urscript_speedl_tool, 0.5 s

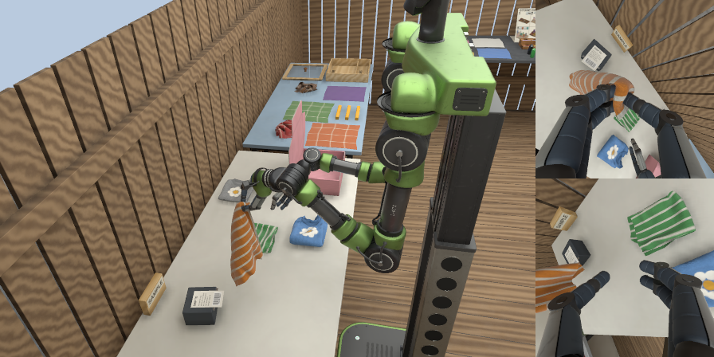R -33 1054 1342, -52 83 -19, 50 48 72, 41, tips 0 -30 146, 12 28 147, -12 28 147. L -138 846 1097, -60 79 13, -40 -44 81, 0, tips 0 4 142, 12 -8 144, -12 -7 144. Base. Camera 1299, -4 56 82, 100 7 0

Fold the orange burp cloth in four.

speedl(in_tool([-0.098, -0.071, 0.023, 0.15, 0.34, -0.58]), a=5) # right
rq_move(172) # right
set_thumb([0.000, 0.000, 0.000]) # right
set_index([0.000, 0.000, 0.000]) # right
set_middle([0.000, 0.000, 0.000]) # right
speedl(in_tool([0.001, 0.004, -0.003, 0.06, 0.06, -0.11]), a=5) # left
rq_move(255) # left
set_thumb([0.000, 0.000, 0.000]) # left
set_index([0.000, 0.000, 0.000]) # left
set_middle([0.000, 0.000, 0.000]) # left
set_base([0.000, 0.000, 0.000])
